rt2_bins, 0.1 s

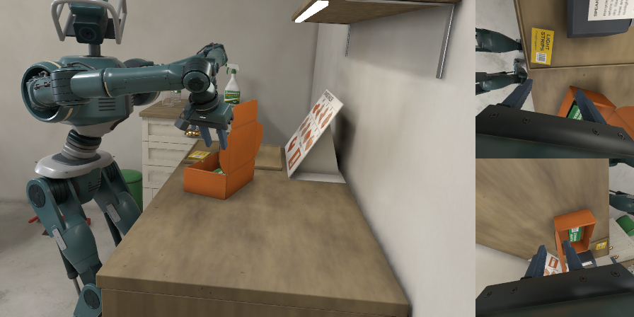R 597 -192 187, -1 53 -85, -100 -1 0, 34. L 388 140 139, 1 0 -100, 100 7 1, 84. Base. Camera 1063 -1116 449, -38 88 -28, 91 41 5

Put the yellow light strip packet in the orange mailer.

0 128 128 128 128 128 128 176 115 142 128 127 128 129 61 128 128 128
